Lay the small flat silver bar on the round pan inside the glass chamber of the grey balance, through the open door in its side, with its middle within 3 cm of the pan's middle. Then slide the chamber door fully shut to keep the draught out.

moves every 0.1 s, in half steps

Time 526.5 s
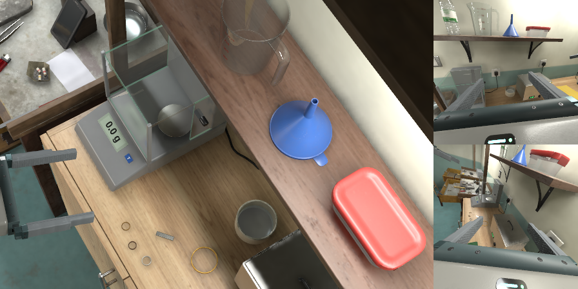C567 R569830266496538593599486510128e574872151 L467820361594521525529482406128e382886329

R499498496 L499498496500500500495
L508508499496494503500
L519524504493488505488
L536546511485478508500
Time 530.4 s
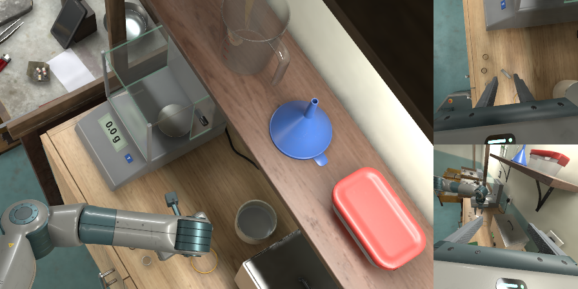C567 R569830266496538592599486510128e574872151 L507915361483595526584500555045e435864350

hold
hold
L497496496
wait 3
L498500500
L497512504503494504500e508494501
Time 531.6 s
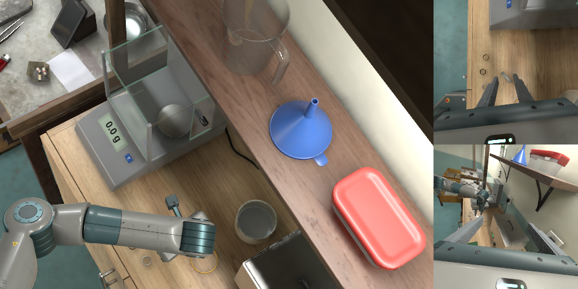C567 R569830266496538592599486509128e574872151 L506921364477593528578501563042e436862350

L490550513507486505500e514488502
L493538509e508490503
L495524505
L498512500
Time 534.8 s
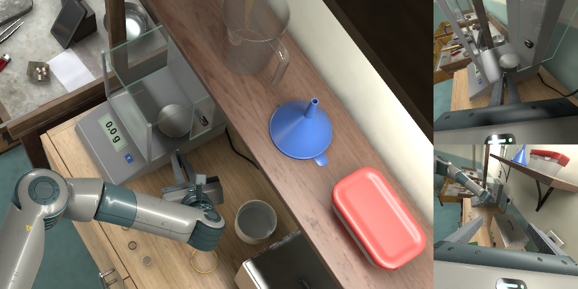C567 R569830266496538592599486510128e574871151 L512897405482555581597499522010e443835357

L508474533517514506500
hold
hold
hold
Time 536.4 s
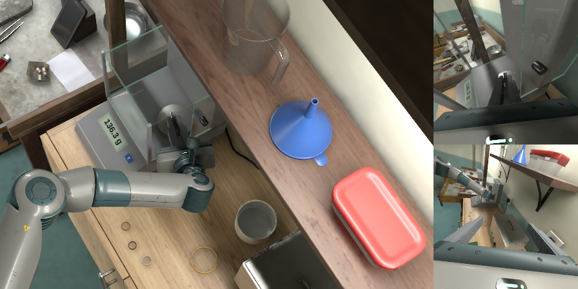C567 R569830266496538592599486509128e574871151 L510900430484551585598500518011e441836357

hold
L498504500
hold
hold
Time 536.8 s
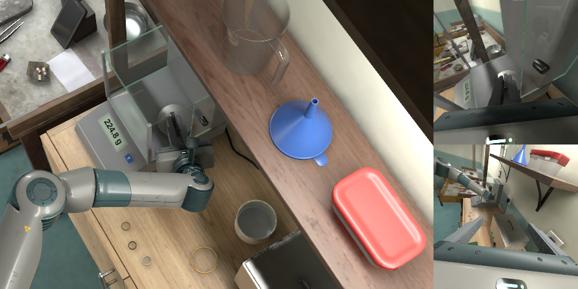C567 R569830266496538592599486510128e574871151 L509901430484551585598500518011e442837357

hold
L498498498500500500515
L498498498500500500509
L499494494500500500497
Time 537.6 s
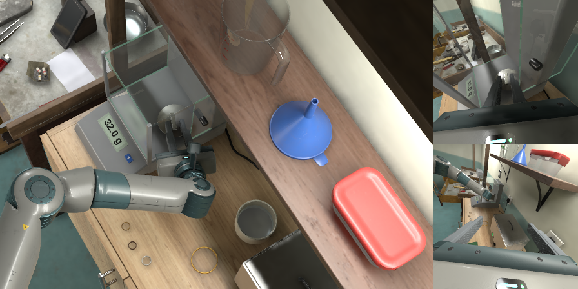C567 R569830266496538592599486510128e574871151 L510898424484551584598500518023e441835357

L519448399496484499500e542476495
L523440396494474497515e569460489
L537434414490464497505e598446477
L555434440485460496513e623446466
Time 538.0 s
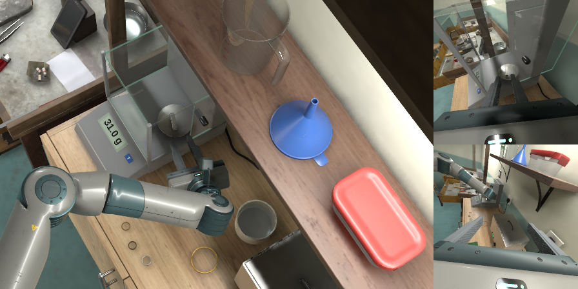C567 R569830266496538592599486509128e574872152 L514890410475554580595500530027e447830356

R499498496 L572440476483460494500e639458453
L583452505483464492504
L578464522485470494500
L566472526487478494500
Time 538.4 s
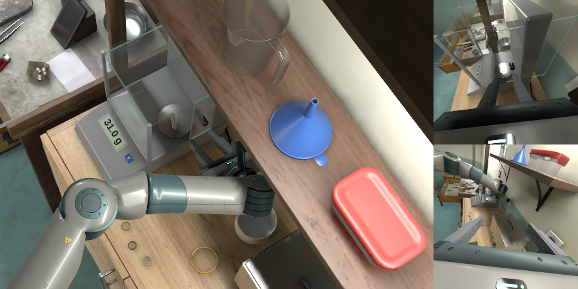C567 R569830266496538592599486509128e574872151 L525883410463561570589500546038e467824349

L543480519491486495500
hold
hold
hold
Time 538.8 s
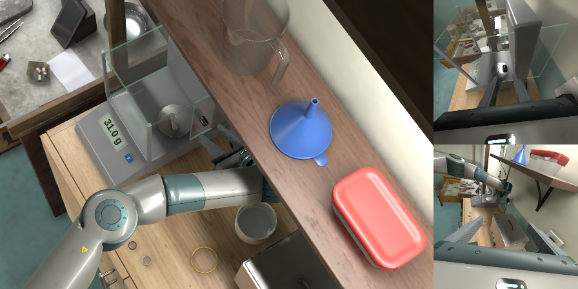C567 R569830265496538593599486509128e574872151 L530881413460565565585501552038e476824344

hold
hold
L491498511
L483498524502500500500
L476498533
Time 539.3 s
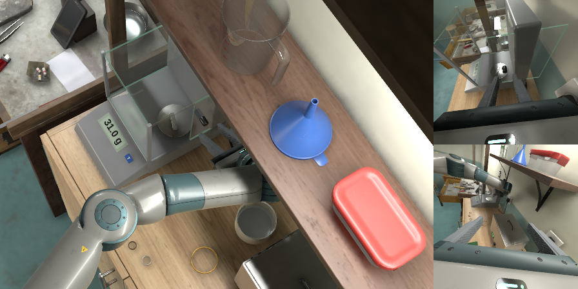C567 R569830265496538593599486509128e574872151 L530881414460564565586500552038e476824344

L474498534502500500492
L479498527
L484498518
L491498509500500500500
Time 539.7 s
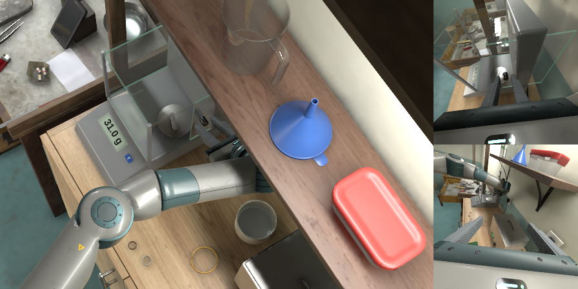C567 R569830266496538592599486510128e574872151 L527881419460564566586500552030e474824345

hold
hold
L497496496500500500470
hold
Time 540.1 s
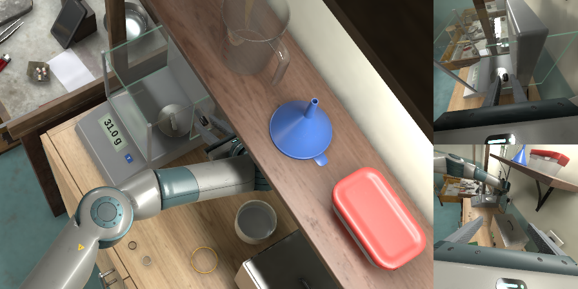C567 R569830266496538592599486510128e574872151 L527881420460564566586500552015e474824345

hold
hold
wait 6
L478494483
L456494470
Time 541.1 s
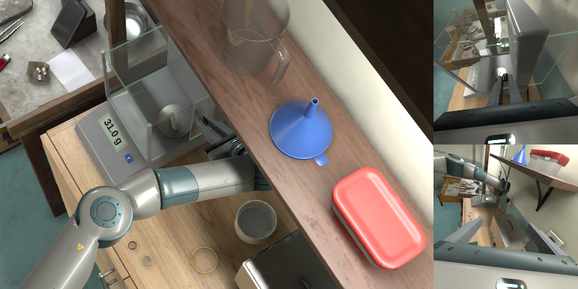C567 R569830266496538592599486510128e574872151 L526881419460564566586500552015e474824346

L431494455
L419494448
L414494445
L416494446
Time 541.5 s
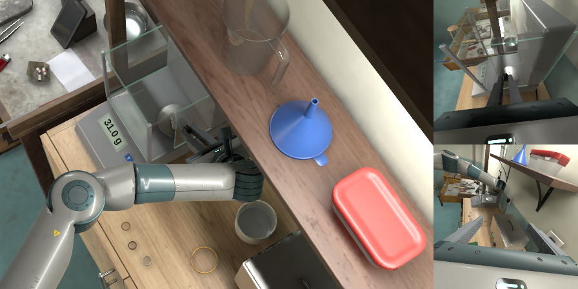C567 R569830266496538592599486510128e574872151 L516881413460564566586500552015e460823353

L427494451
L438494460
L453494468e461488513
L464494474e475484507
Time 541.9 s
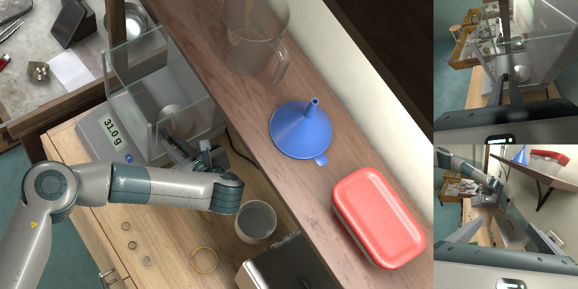C567 R569830266496538592599486510128e574872151 L506881407460564566586500552015e449822356

L477494481
L486494488
hold
hold
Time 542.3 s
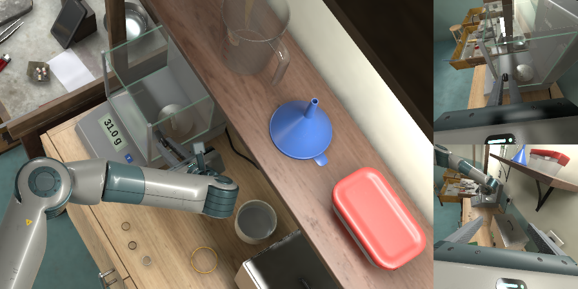C567 R569830266496538592599486510128e574872151 L504881406460564566586500552015e446820357

hold
L495494493500500500519
L499494490500500500524
Re496502503 L513490476e523484493
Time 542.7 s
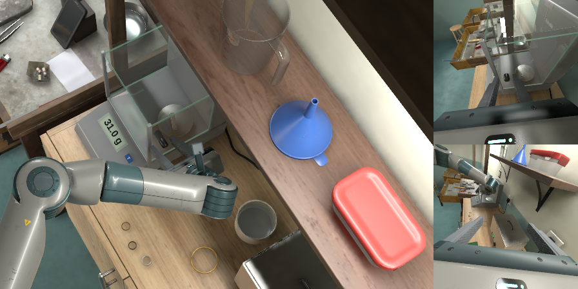C567 R568830266496538593599486510128e574872152 L503881405460564566586500552039e446820357

L527484458498502500511e533468490
L534472435494512499500e525452493
L532462421492522497510e505436495
L523456414489532495500e480438501
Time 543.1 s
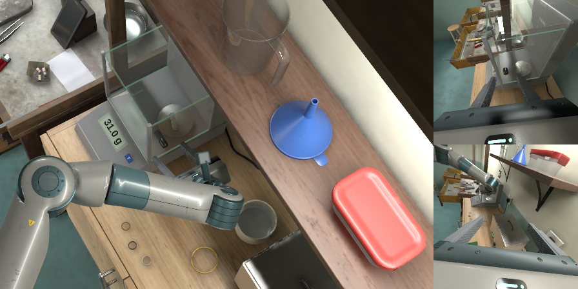C567 R569830266496538592599486510128e574872151 L507878398464565567588500548060e448814356

L515456417487538496510e464448505
L510456422485542496500e453466508
L509458430483540496505e451472509
L508464438485536496500
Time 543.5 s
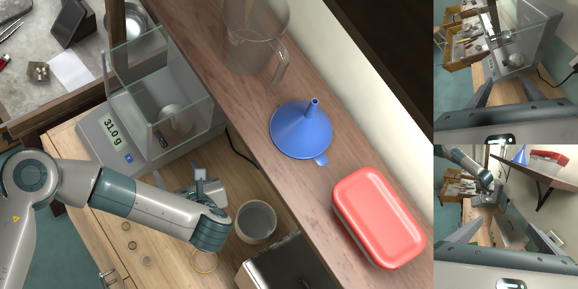C567 R569830266496538593599486510128e574872152 L510872386479570568596500528075e442807358

L506472451489528495500
L504480467494518497500
hold
hold
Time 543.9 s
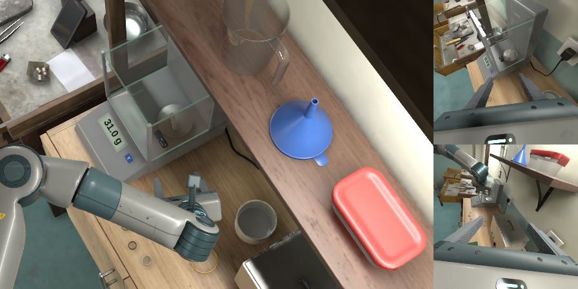C567 R569830266496538593599486510128e574872152 L510868380489574567599500516075e437805358

hold
hold
hold
hold
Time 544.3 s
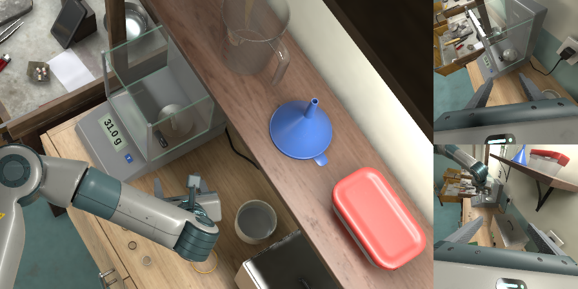C567 R569830266496538592599486510128e574872152 L511868380489574566599500516075e437805358

L500498498
hold
hold
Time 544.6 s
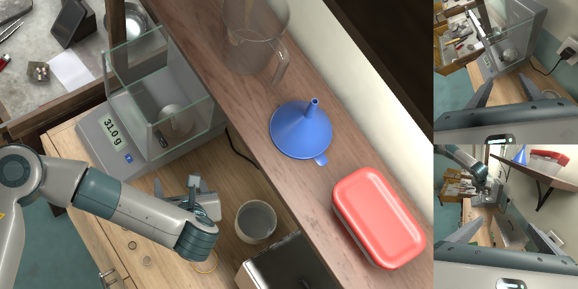C567 R569830266496538592599486510128e574872152 L511868380489574566599500516075e437805358

hold
L498498498
done
